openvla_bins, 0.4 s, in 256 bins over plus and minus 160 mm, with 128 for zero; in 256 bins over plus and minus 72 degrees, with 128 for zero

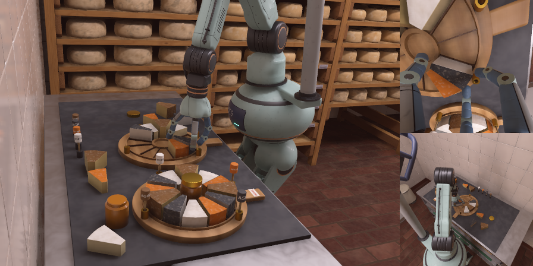R -23 28 1193, -9 92 38, 88 25 -40, 74, tips 0 -83 146, 23 13 146, -22 13 146. Base. Camera 1359, 8 -92 -39

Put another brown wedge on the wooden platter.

117 83 166 128 128 128 133 128 128 128 128 128 128 128 128 128 128 128 128
